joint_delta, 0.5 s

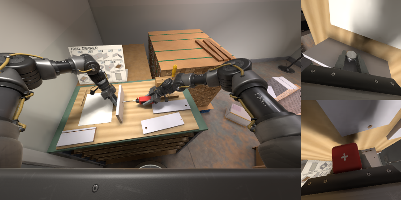R joints 86 14 -124 78 -7 24 -108, 558 42 943, -8 77 -64, -99 -11 0, 42. L joints 92 33 -112 81 -63 29 58, 535 232 960, -25 -35 -90, 95 8 -29, 30. Torso joints 823. Base. Head 0 52. Camera 126 0 1512, 61 0 -79, 0 -100 0

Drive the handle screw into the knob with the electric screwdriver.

R502502501509499493501490 L500501500500500500499470 B500500500
